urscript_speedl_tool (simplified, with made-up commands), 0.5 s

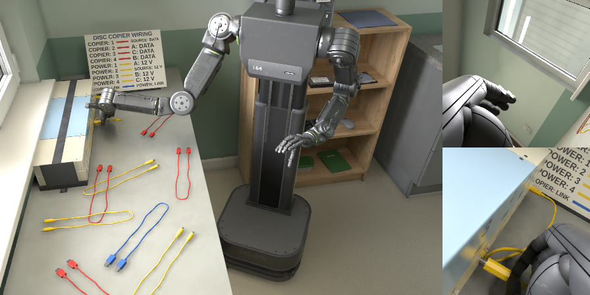R -500 953 1389, -26 97 -5, -18 0 98, 0, tips 14 31 90, 16 43 92, 5 38 53, -9 35 47, -18 35 42. L 220 848 1033, -54 49 -68, 50 84 21, 81, tips 13 10 103, 18 -89 104, 3 -90 105, -11 -90 102, -24 -88 86. Base. Camera 1783, 0 62 79, 100 -1 0

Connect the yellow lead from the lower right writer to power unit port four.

right: speedl(in_tool([0.013, -0.003, -0.004, 0.00, 0.00, 0.00]), a=5)
right: rq_move(255)
right: set_thumb([0.000, 0.000, 0.000])
right: set_index([0.000, 0.000, 0.000])
right: set_middle([0.000, 0.000, 0.000])
right: set_ring([0.000, 0.000, 0.000])
right: set_little([0.000, 0.000, 0.000])
left: speedl(in_tool([-0.001, 0.000, 0.000, 0.00, 0.00, 0.00]), a=5)
left: rq_move(0)
left: set_thumb([0.000, 0.000, 0.000])
left: set_index([0.000, 0.000, 0.000])
left: set_middle([0.000, 0.000, 0.000])
left: set_ring([0.000, 0.000, 0.000])
left: set_little([0.000, 0.000, 0.000])
set_base([0.000, 0.000, -0.002])
